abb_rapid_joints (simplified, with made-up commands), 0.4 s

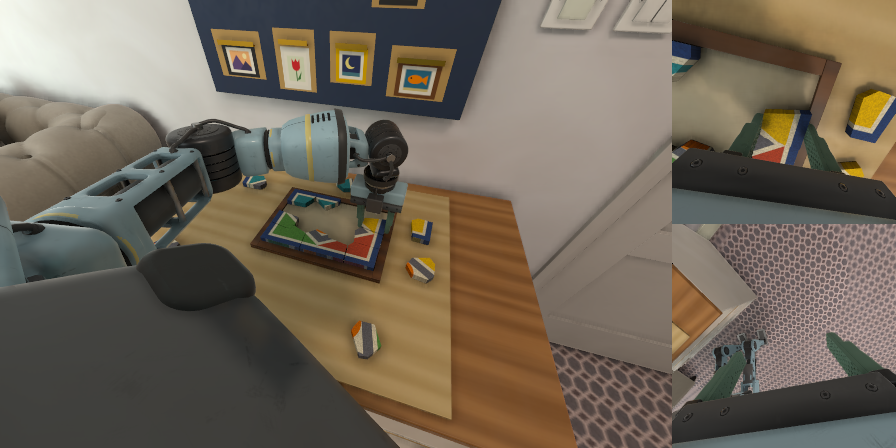R joints 39 122 11 108 126 -96 21, 376 -446 333, 0 0 -100, 0 -100 0, 110. L joints 108 45 -80 88 -100 89 66, 575 281 36, 1 0 -100, 40 -91 1, 55. Torso joints 335. Base. Head 43 46. Camera 196 55 477, 51 48 -71, 68 -73 0
T_ROB_R: MoveAbsJ [38.7,121.6,11.4,107.6,125.8,-96.4,21.1], v10, fine, tool0;
T_ROB_R: g_MoveTo 110.0;
T_ROB_L: MoveAbsJ [107.8,45.1,-79.7,88.2,-100.2,89.3,66.1], v10, fine, tool0;
T_ROB_L: g_MoveTo 54.7;
Set_torso [335.4];
Set_base [0.0,0.0,0.0];
Set_head [42.9,45.6];

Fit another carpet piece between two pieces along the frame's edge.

T_ROB_R: MoveAbsJ [38.8,121.6,11.4,107.7,125.8,-96.4,21.1], v10, fine, tool0;
T_ROB_L: MoveAbsJ [108.6,45.2,-79.4,88.6,-99.7,90.2,66.2], v20, fine, tool0;
T_ROB_L: g_MoveTo 69.7;
Set_base [-0.1,0.2,0.0];
